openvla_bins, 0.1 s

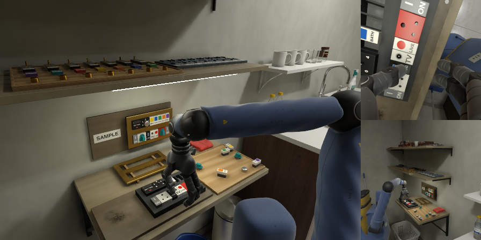R 0 264 768, -1 93 36, 77 24 -60, 55, tips 0 -38 175, 15 40 178, -15 39 178. Base. Camera 602, 2 -93 -38

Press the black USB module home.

128 128 128 128 128 128 100 128 127 129 128 128 128 128 128 128 128 128 128
